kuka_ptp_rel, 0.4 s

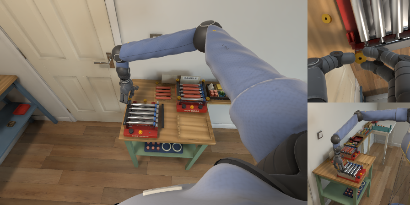R joints 83 24 -104 87 -73 -6 15, 800 -77 99, 0 0 -100, -75 67 0, 11, tips 0 -18 158, 15 17 160, -15 15 159. Torso joints 878. Base. Head -19 51. Camera 131 -30 868, 59 -20 -78, -33 -94 0

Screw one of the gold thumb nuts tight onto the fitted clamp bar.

PTP_REL {A1 0.28, A2 0.04, A3 -0.51, A4 -0.03, A5 0.43, A6 0.58, A7 22.87}
GRIP(0.1)
SET_thumb({thumb_x 0.0, thumb_y 1.0, thumb_z -0.1})
SET_index({index_x 0.0, index_y -1.1, index_z -1.1})
SET_middle({middle_x 0.0, middle_y -1.4, middle_z -0.4})
